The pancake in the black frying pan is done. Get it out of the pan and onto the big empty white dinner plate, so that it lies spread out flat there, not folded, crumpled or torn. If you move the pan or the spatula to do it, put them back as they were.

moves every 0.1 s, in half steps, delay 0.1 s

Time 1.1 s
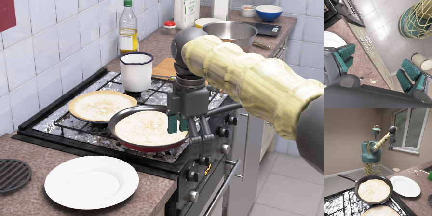C526 R512654517500600499536499407112e555583405

hold
R505500506502500501500
R510502516504498501494
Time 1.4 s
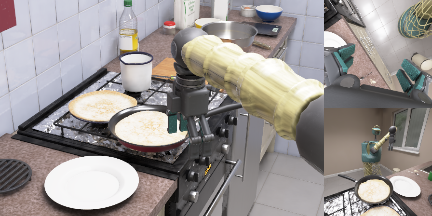C526 R512654517500600499536499407112e555583405

R519504531507496504500
R530506551510496507493
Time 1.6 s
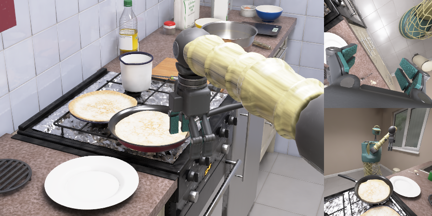C526 R514654519500600501537501407106e555583406

R540508572514494509500
R549512585518492510493
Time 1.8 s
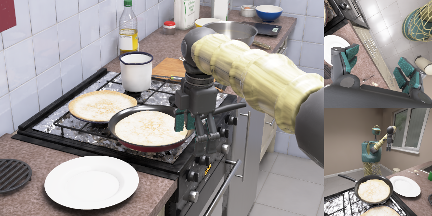C526 R517655526496600505538506408099e555582408

R549514589522492511500
R551512590524492512494e514470542
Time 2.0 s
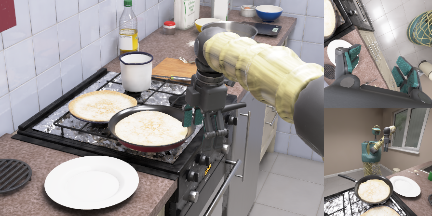C526 R522657535492599511541514410092e555579412

R549512591524490512500
R551512592525490514494
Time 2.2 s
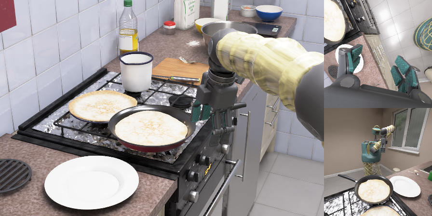C526 R528658545487597519543523413086e556576417

R548514593525490514500
R548514593527490513493
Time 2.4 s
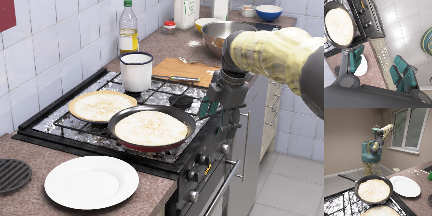C526 R533659555481595527545532417080e558572423

R548516593527490515500e557442583
R546516592529490515494e575436595
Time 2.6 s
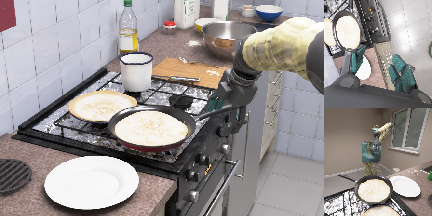C526 R538661564476591535546542422072e562567430

R543514589529490515500e565450594
R539516582527490515500e547466589
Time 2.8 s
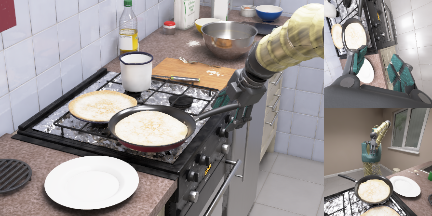C526 R543663574469585542547552429066e570560441

R533516575527490515494e538476585
R532516571525490514500e517488579
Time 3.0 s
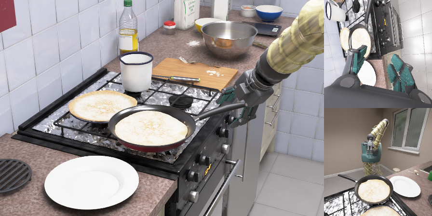C526 R546665583463579548546561436063e575556451

R531516567525490514500e472510569
R527518567527490515500e423536564
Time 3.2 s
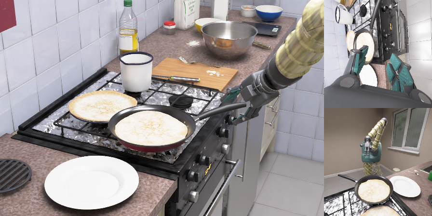C526 R550667590457573553545569443060e577555459

R524520571531488516500e407552575
R521520572532488517500e429548591
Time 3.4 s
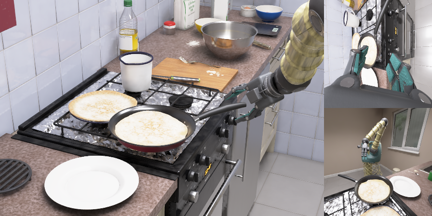C526 R553669597451565558543576452060e570558466

R522518570532488519500e457540604
R518518562532488519500
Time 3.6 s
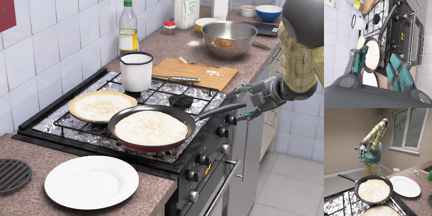C526 R555671605445555563541584463060e562563476

R513518557532486519500
R507520551532486519500e478550608
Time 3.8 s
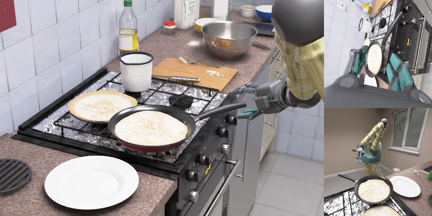C526 R557673612439543566537590475060e560567487

R504522545530486518500e462566601
R499520537530488518500e468564595
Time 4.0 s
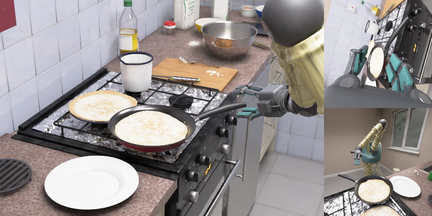C526 R558675617433532567532594487060e558572499

R494518532528488517500e492550590
R495518528520490515500
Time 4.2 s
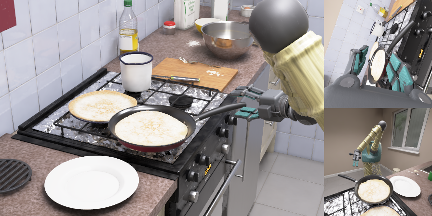C526 R557677621428521567527596499060e554579509

R494520525512494510500
R488518517507498504500
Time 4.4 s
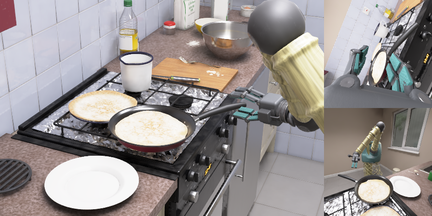C526 R557680625426513565522597506060e554583517

R488514511
R494506505
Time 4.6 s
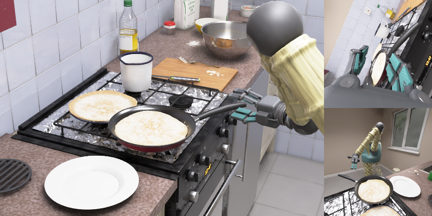C526 R556682627425511565521597508060e555585521

R499502502
hold
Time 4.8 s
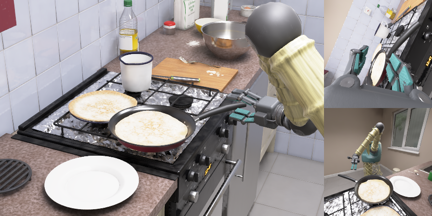C526 R555682627425511565521597508060e554586522

hold
hold
hold
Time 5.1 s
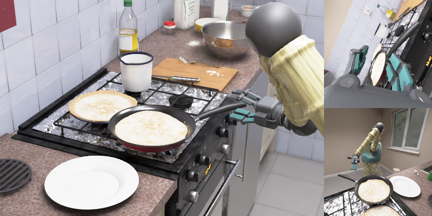C526 R555683627425511565521597508060e554586522

R501496496
hold
hold
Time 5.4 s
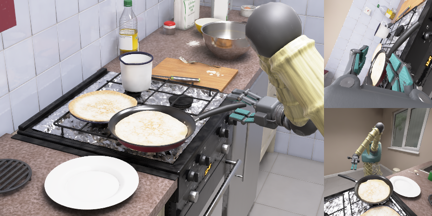C526 R555682627425511565521597508060e554586522

hold
R498510499
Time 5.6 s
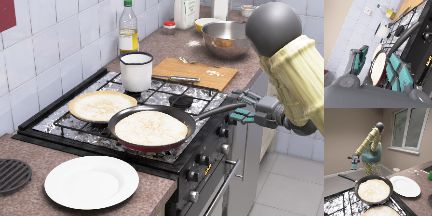C526 R555682627425511565521597508060e554586522

R495522503
R488542511
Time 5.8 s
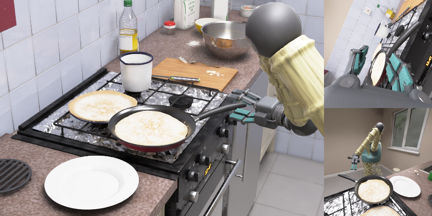C526 R555683627425511565521597508060e554587522

R479556521e499532542
R468560530e501534544
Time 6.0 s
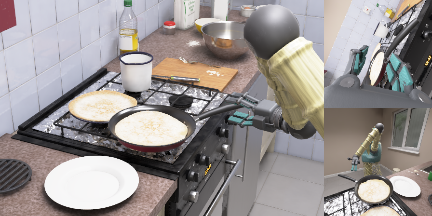C526 R554687628425511565521597508060e554589525

R457552535e498534539
R452540539e495532530
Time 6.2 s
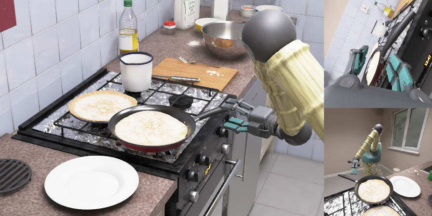C526 R551694631425511565521597508060e554593530

R449528542500500500492e495528523
R449518542e494524519
